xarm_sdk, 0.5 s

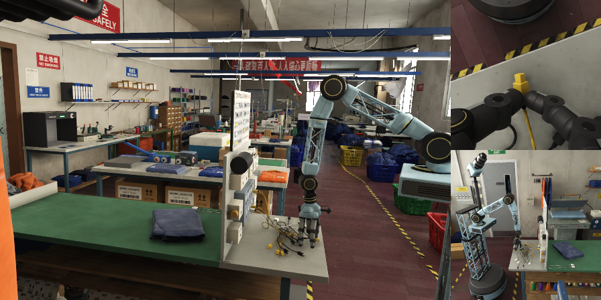R 522 107 41, -16 -6 -99, 10 99 -8, 0, tips 0 -14 174, 30 95 176, 0 8 177, -30 94 177. Base. Camera 139 1655 702, 50 -85 -15, -86 -51 3
arm.set_servo_cartesian([522.0, 106.7, 41.3, -175.5, -8.8, 173.6])
arm.set_gripper_position(0)
arm.move_thumb(0.0, -14.4, 174.4)
arm.move_index(30.3, 94.6, 176.0)
arm.move_middle(0.0, 7.5, 177.3)
arm.move_ring(-30.3, 94.2, 176.7)
base.move(0.0, 0.0, 0.0)

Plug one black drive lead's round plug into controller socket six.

arm.set_servo_cartesian([522.6, 111.1, 32.2, -172.5, -8.8, 173.2])
arm.move_thumb(0.0, -4.6, 170.3)
arm.move_index(30.3, 95.3, 175.8)
arm.move_middle(0.0, -15.0, 164.7)
arm.move_ring(-30.3, 94.6, 176.2)
